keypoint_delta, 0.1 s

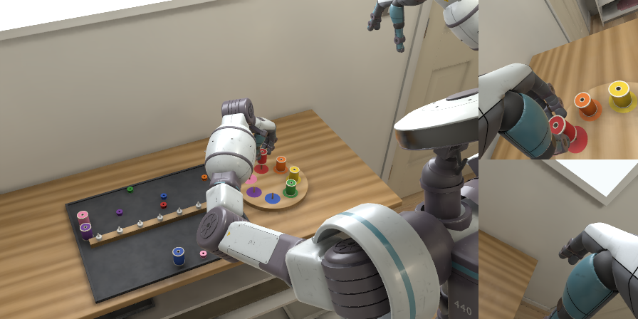R 439 741 1453, 0 100 0, -36 0 93, 119, tips 21 -14 152, 30 130 154, 6 130 155. L 88 1175 1438, -1 100 0, -59 -1 -80, 25, tips 21 -36 153, 33 -81 155, 9 -81 155. Camera 1272, 0 64 77, 100 -1 0

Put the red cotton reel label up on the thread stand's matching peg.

R500500500t500500500 L500503501509500512491500488t502486496i499507498m500506498
